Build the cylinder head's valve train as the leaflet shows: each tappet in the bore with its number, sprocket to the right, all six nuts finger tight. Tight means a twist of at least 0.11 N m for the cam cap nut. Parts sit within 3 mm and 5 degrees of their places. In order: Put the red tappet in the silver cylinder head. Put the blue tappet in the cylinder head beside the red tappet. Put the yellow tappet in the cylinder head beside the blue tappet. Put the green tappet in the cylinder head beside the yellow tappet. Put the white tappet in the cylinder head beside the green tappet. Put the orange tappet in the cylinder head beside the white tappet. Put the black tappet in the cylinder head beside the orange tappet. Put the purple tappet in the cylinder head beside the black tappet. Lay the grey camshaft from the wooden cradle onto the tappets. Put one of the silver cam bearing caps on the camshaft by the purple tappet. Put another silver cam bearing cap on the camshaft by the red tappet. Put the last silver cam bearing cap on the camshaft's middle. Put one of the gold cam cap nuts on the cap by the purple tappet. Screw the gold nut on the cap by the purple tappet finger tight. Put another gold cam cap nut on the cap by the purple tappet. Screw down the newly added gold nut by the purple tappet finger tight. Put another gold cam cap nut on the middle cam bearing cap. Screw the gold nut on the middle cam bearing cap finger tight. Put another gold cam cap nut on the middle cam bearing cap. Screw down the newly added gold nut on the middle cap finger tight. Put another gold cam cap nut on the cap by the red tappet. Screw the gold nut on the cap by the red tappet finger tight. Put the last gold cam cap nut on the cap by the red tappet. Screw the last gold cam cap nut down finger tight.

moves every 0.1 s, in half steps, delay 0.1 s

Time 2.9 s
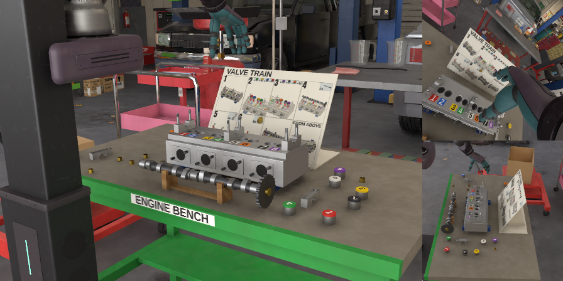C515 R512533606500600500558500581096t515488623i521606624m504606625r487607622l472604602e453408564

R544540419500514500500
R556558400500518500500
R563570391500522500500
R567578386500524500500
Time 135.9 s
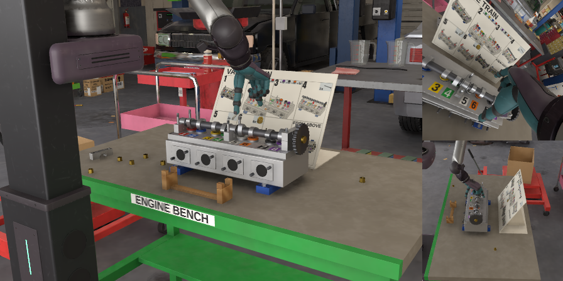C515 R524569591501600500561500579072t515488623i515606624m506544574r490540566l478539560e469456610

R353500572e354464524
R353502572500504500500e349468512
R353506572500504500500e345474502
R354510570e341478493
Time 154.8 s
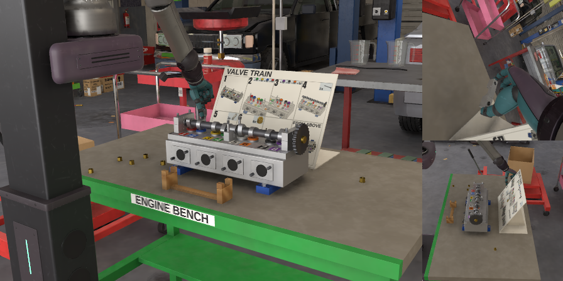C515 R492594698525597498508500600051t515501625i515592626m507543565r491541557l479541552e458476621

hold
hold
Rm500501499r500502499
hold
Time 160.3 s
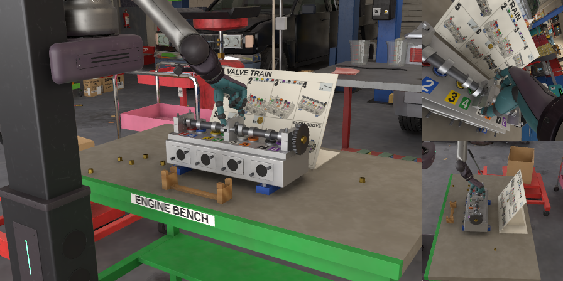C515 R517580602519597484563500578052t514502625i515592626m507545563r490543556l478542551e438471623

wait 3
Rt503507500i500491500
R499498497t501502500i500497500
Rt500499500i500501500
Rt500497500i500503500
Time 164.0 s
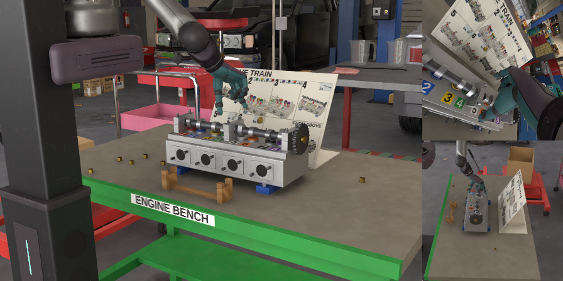C515 R517572602519597484564500577071t515488623i515605624m507544574r490540566l479539560e437462621

B514457498
B514456498
R498498499 B511465498
B506481499
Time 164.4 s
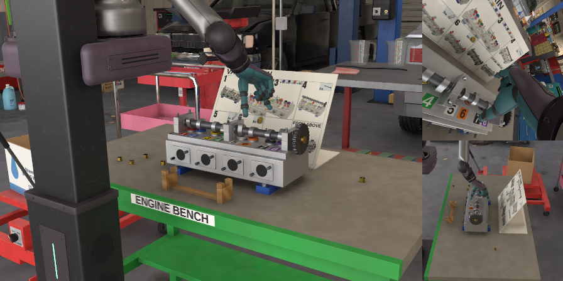C515 R536572595518597484564500577071t515488623i515605624m507544574r490540566l479539560e454463616

hold
hold
hold
hold
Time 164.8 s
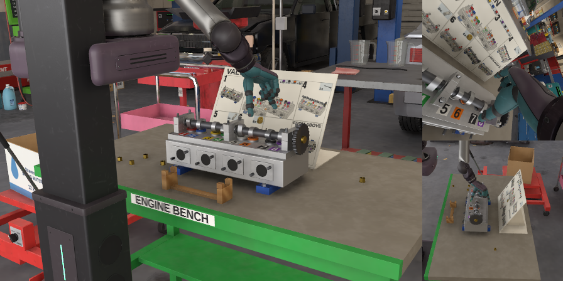C515 R537572595519597484564500577071t515488623i515605624m507544574r490540566l479539560e458462614

hold
hold
hold
hold
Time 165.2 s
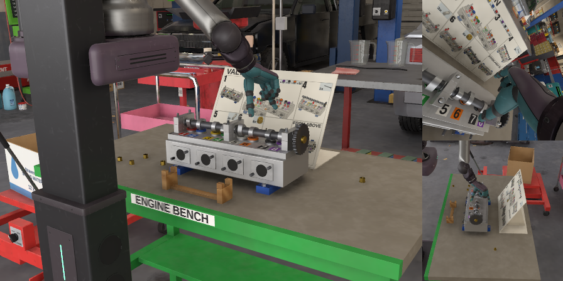C515 R538572595519597484564500577071t515488623i515605624m507544574r490540566l479539560e458462614

hold
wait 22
R514488494502504501500t500514501i500492501
R529478490502508501500t500517501i500488501
R564472483503518504500t500516501i500488501
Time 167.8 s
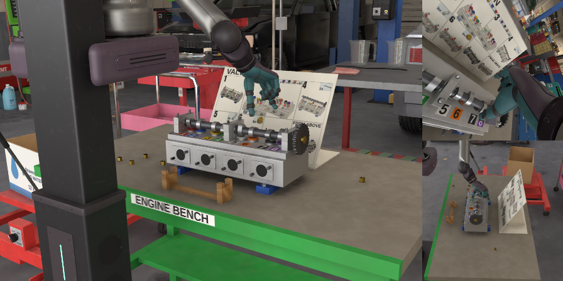C515 R538571594519597484565500576062t515495624i515600626m507544574r490540566l479539560e458462614

R593476475504526504500t500514500i500493499e583466476
R625486468506538505500t500514500i500492499e611474470
R641496463508546506500t500513500i500490500e626486462
R651510461510554507500t500510500i500488500e634492455
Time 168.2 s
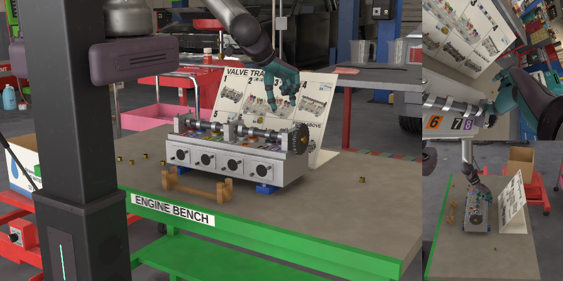C515 R554568591513598484576500565037t515513624i515587625m507544574r490540566l479539560e470457610

R652522459513558506500t500502500i500488500
R649540460513560504500t500501500i500495500
R642556461513560504500t500501500i500495500
R631576465513560502500
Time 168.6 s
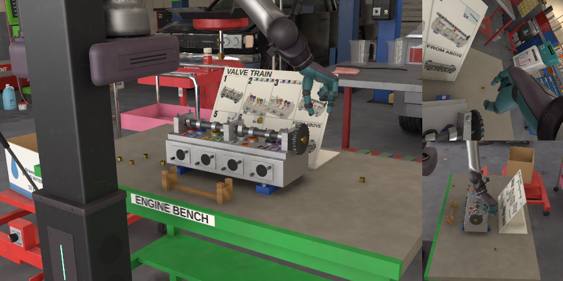C515 R578573585504599488593501537026t515519624i515575626m507544574r490540566l479539560e493456602

R619592467513560502500t500506499i500492499m500500498r500500498l500500498
R600612474513558500500t500501500i500497500m500500501r500500501l499500500
R580626477513556500500i500501500r500500501l500500501
R555632483512548499500l500500501
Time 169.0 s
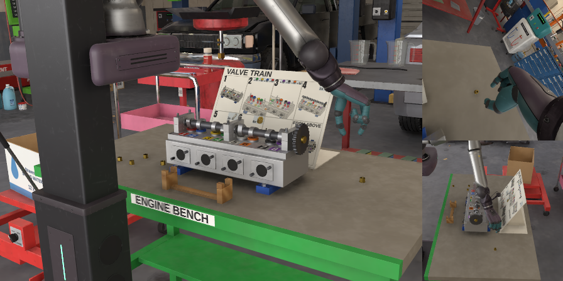C515 R598588580500600494600500504020t515522624i515570625m507544573r490540565l478539559e515464589

R535626488510540498500
R514602494506528496500
R503576499504520497500
R497544501
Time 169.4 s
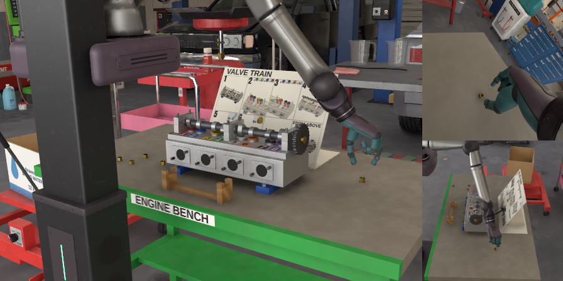C515 R604607578500600499598500482023t515521624i515573625m507544575r490540566l479539560e524484584

R497522501
hold
hold
hold
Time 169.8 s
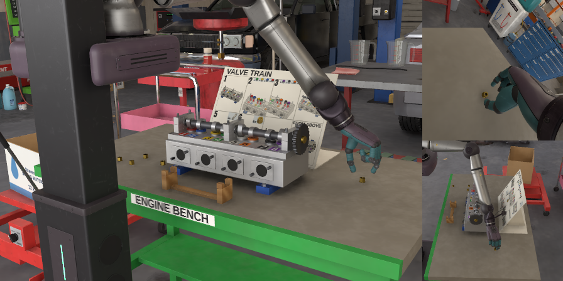C515 R604612578500600500598500479023t515521624i515573625m507544575r490540566l479539560e523490585

hold
hold
hold
R496498500
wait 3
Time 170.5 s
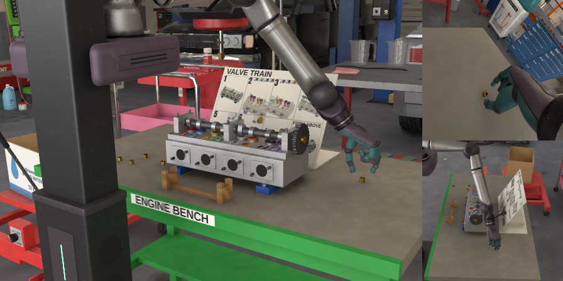C515 R604612578500600500598500479023t515521624i515573625m507544575r490540566l479539560e523490586

hold
R496510498502502501500t500505500i500495500
R496522498
R495530497500504500500i500495500
R496528498t500504499i500496499m500500499r500500499
R498520499t500499500i500499500r499500500
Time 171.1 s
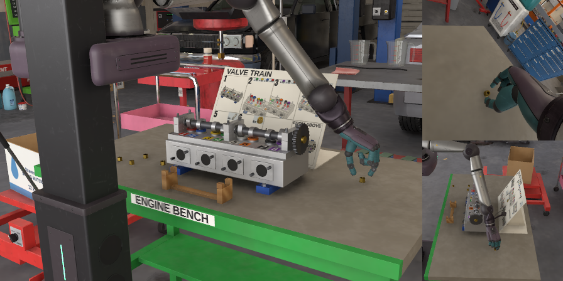C515 R604615578500600500598500478016t515525624i515569625m507544575r490540566l479539560e523492585

R498512499t500504499i500495499r500500499l500500499
Rt501508498i501491498m500500497r500500497l501500497
Rt500499500i500501500m500500501r500500501l501500500
R498500499i499504501r500500501l500500501
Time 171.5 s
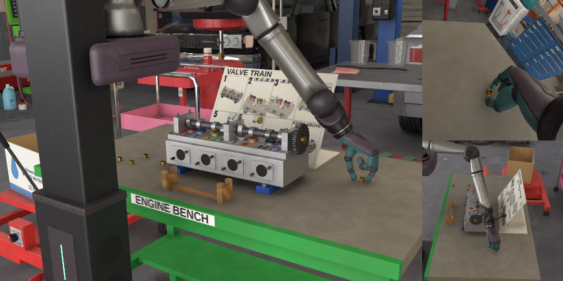C515 R604617578500600500597500477010t515529623i516564624m507544573r490540565l479539559e523495585

Rt499495502
hold
hold
Rt500507500i500495500
R498500499
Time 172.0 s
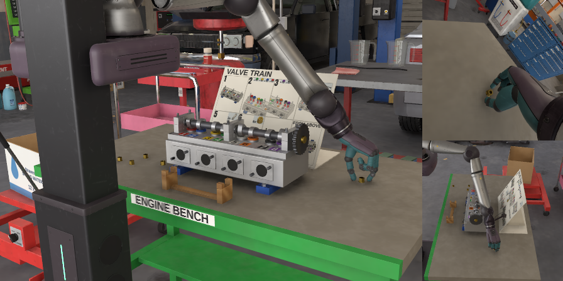C515 R604618578500600500597500477014t515526625i515567625m507544575r490540566l478539560e522496585

Ri500494500
Rt500505500i501494500
Rt500504500i501495500
Rt500504500i501494500
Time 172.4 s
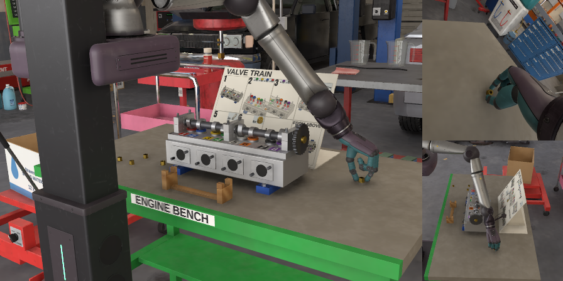C515 R604618578500600500597500477004t515533625i515561626m507544575r490540566l478539560e522496585

Rt500503499i500496499m500500499
R498496499t501507497i501492497m500500498r500500498l501500498
R498484499500496500500t501511496i502489496m500500497r500500497
R496466498500488500500t501512496i502489496m500500497l501501497
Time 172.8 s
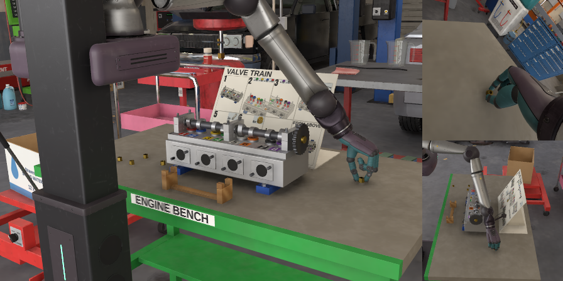C515 R604618578500600500597500477003t515534625i516559626m507544574r490540566l478539559e522496585

R494448499500462500500i502489496m500500497r500500497e490462515
R489436499500432500500m500500497r500500497l501500497e485464522
R480430499502400501500m500500497l500500498
R473426500502378501500m500500497r500500497l500500498
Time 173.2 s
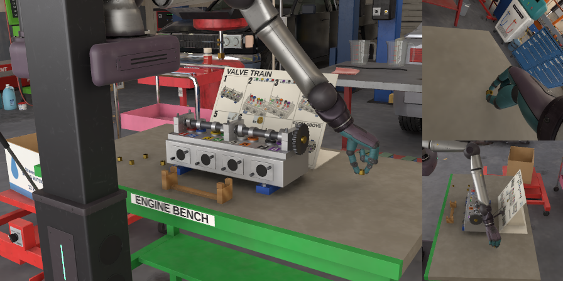C515 R603611578500600499600500494002t515534624i516558625m507544570r490540562l479540556e521491588

R467428499502366501500t501512496m500500497l500500498
R465434498502368501500e527490469
R470456497502402501500m500500497r500501497l500501498e523496471
R482476496e512502484
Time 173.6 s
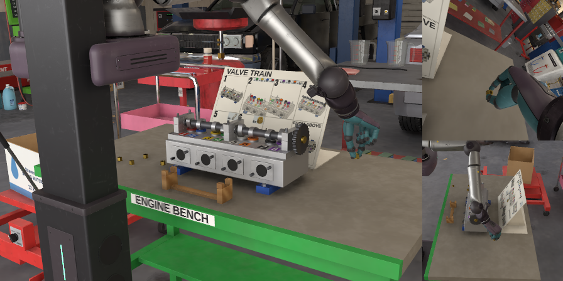C515 R599599579500600499579500561002t515535624i516559625m507544567r490540559l479540553e521487587

hold
Rt502511497m500501498r500501499l500501499
hold
hold
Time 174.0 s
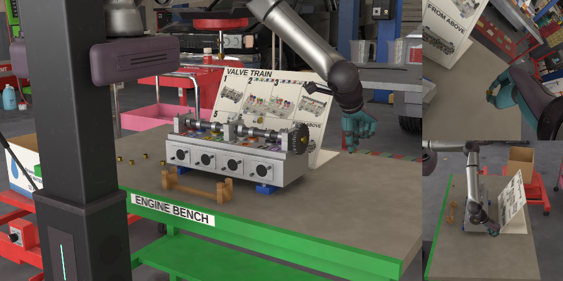C515 R597597579500600500563500578002t515535624i516559625m507544564r490541557l478541552e523487585

R494492499500482500500m500500499r499501499
R488484501500462500500
R484476501500440500500
R478470500500424500500
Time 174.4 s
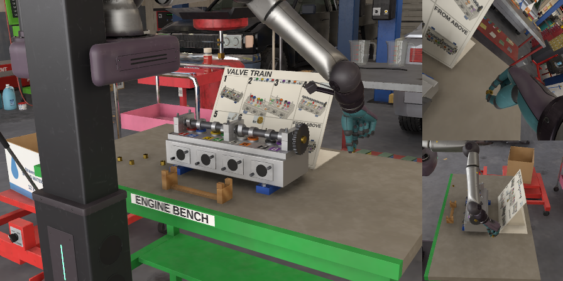C515 R596596579500600500556500583002t515535624i516559625m507545563r490542556l478542551e524487584

R471462499500402500500
R464456500502382501500
R460454500502366501500
R456454498501360503500
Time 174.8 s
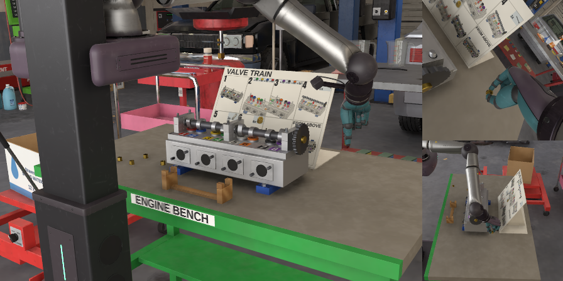C515 R592590579501600500509500600002t516535624i516559625m507545563r490542556l478542551e527488580

R454454498499358502500
R453454499499358502500
R453456501499358502500
R452456503499358502500
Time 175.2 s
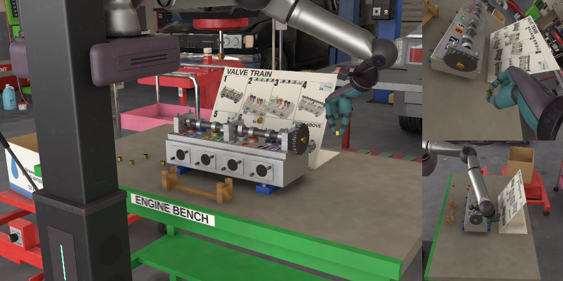C515 R585583579501600500435501576002t516535624i516559625m507545563r490542556l478542551e529493577

R448458501499358502500
R445460502499358502500e433512585
R442460505499358502500
R439460506499358502500
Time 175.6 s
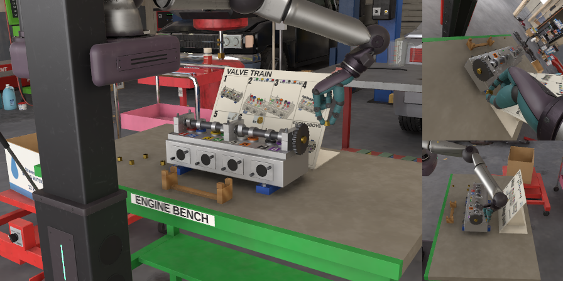C515 R578576579501600500400501505002t516535624i516559625m507545563r490542556l478542551e523494585

R435462506499358502500
R431468504497360501500
R429484503497370501500
R435500501498384499500
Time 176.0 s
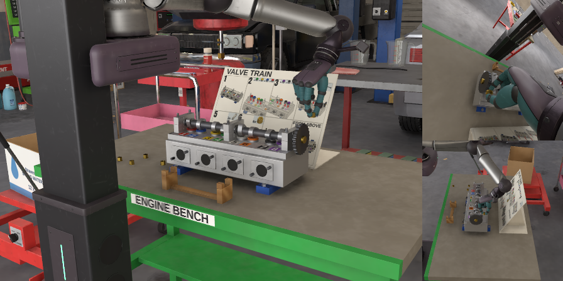C515 R568571580500600501427501432002t516535624i516559625m507545563r490542556l478542551e501494604

R452514498498410499500
R472522497498436499500
R487520498498462499500
R496512498498480499500
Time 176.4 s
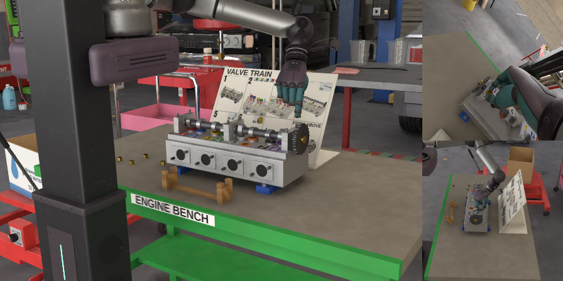C515 R559572581500600501475501403002t516535624i516559625m507545563r490542556l478542551e479494615

hold
hold
hold
hold
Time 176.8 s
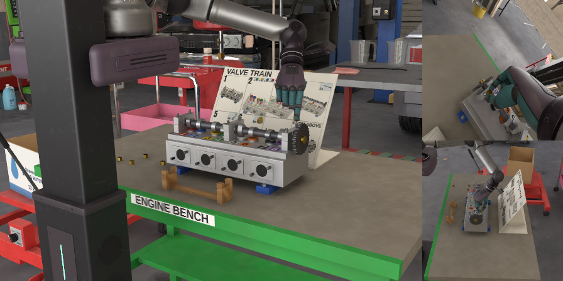C515 R558574581500600500483500401002t516535624i516559625m507545563r490542556l478542551e476495615

hold
hold
R502500496
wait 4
R499504497
R499508497
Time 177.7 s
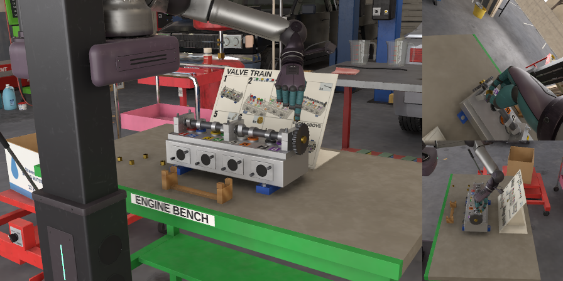C515 R559574581500600500483500401002t516535624i516559625m507545563r490542556l478542551e476495615

hold
R500504496
hold
hold
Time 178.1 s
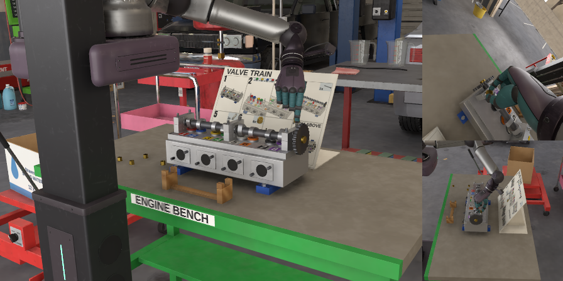C515 R559575581500600500483500401002t516535624i516559625m507545563r490542556l478542551e476496615

hold
R499502497
R500506500
R500510500
R500512500
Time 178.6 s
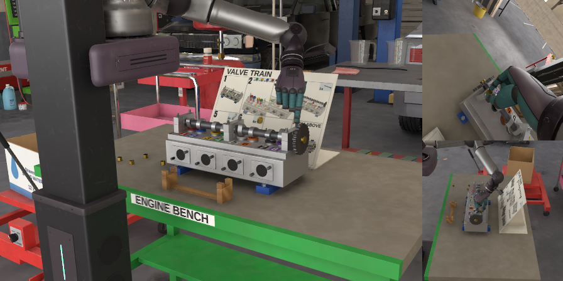C515 R559575581500600500483500401002t516535624i516559625m507545563r490542556l478542551e476496615

R499510497
hold
R499502497500508500500t502512496r500501500
R499500497500520500500
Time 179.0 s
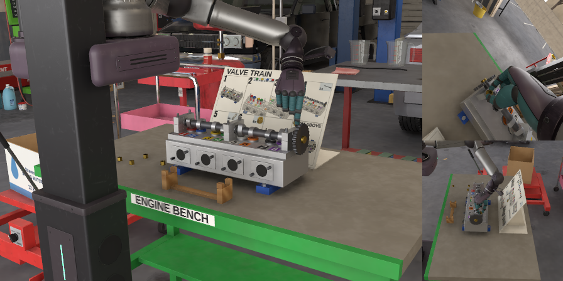C515 R559577581500600500483500401002t516534624i516558625m507545563r490542556l478542551e477497615

R501500498500544500500
R501500498500568500500
R501500498502596501500
R499500497502618501500
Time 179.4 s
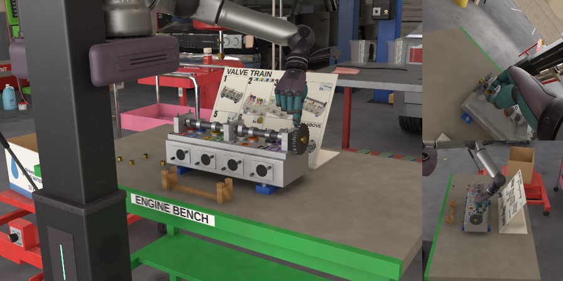C515 R559577581501600499458500409002t516535624i516559625m507545563r490543556l478542551e482497613

R499500497502634501500
R499500497502642501500
R499500497502646501500e603458437
R501500498502648501500
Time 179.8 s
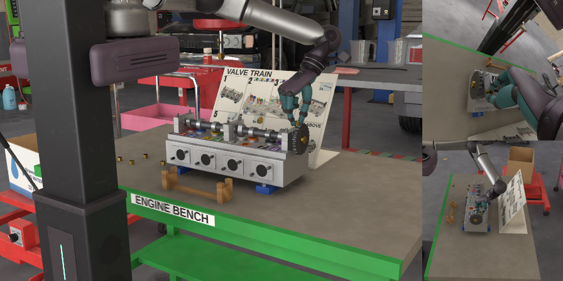C515 R559577581501600499407501462002t515534624i516558625m507545563r490543556l478542551e500494606

R501498498502648501500
R501500498502648501500
R499498497502648501500
R499498497502648501500
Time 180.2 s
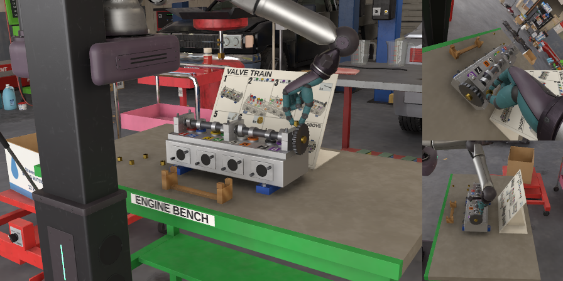C515 R559577581500600499410500544002t515535624i516559625m507545563r490543556l478542551e511486597

R499498497503646499500
R499500497501646498500t503511497e481442506
R499500497501646498500
R499500497500646500500
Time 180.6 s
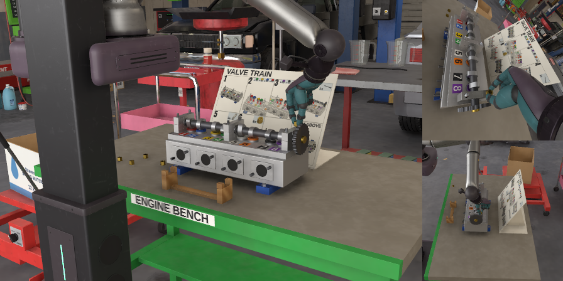C515 R559577581500600500472500596002t516534624i516558625m507545563r490543556l478542551e512477595

R499498497500646500500e444440528
R499498497500646500500
R497498496500646500500e415446541
R497498496498646499500
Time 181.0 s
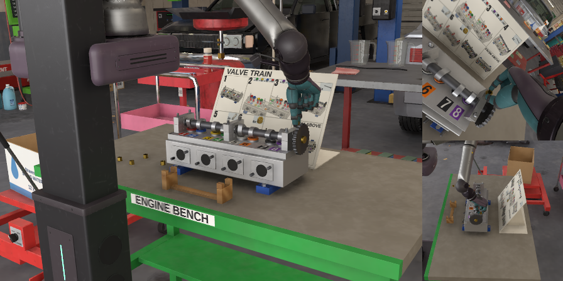C515 R559577581499600500553500585003t517534624i516558625m507545563r490543556l478542551e504467599

R496498498498646499500
R496498498498646499500
R499498497498646499500
R498500499498646499500
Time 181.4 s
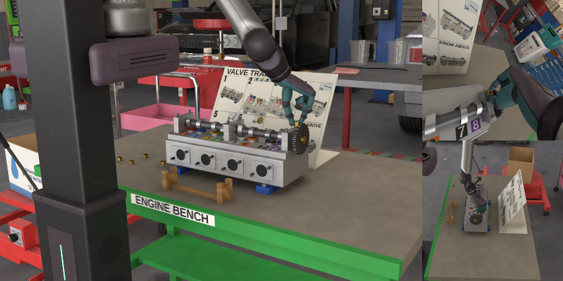C515 R559577580500600501599500517003t517534624i516558625m507545563r490543556l478542551e490458604

R498498499498646499500
R497500501498646499500t501513496i501491497e477514515
R497500501498646499500
R499498502497646501500
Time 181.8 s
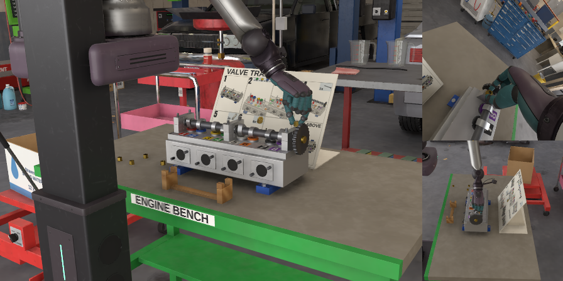C515 R559577580500600501579500438003t517534625i516558625m507545563r490543556l478542551e482456607

R500498500499646502500
R500498500499644502500
R502500501499638502500
R503498499499630502500
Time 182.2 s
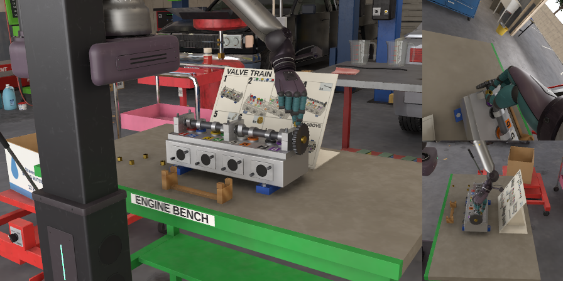C515 R558577580501600500507500400002t517534624i516558625m507545563r490543556l478542551e488463607

R503498499501608503500
R503498499501584503500
R503498499502552501500
hold
